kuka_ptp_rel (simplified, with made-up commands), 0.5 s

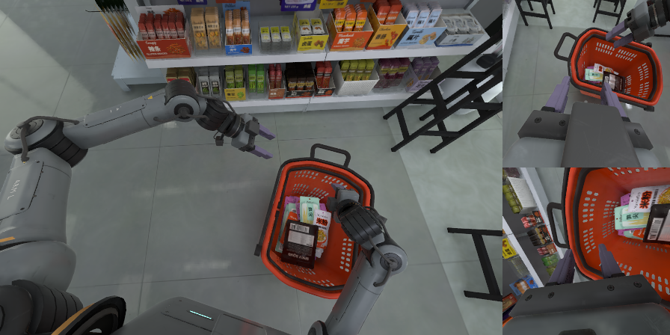R joints -8 -2 10 129 -63 -83 -45, 439 -217 503, 57 2 -82, -81 -16 -57, 46. L joints 68 47 -77 104 -45 11 61, 503 41 602, 9 -78 -62, -99 -12 0, 60. Torso joints 33. Base. Head 16 69. Camera 214 16 1141, 35 10 -93, 28 -96 0

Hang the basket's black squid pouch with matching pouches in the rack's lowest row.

R: PTP_REL {A1 -0.19, A2 -0.35, A3 0.34, A4 0.17, A5 -0.17, A6 -0.02, A7 -0.32}
L: PTP_REL {A1 -0.10, A2 0.03, A3 -0.01, A4 0.21, A5 0.08, A6 -0.14, A7 0.10}
SET_base({forward 55.5, left 59.4, turn_left -2.98})
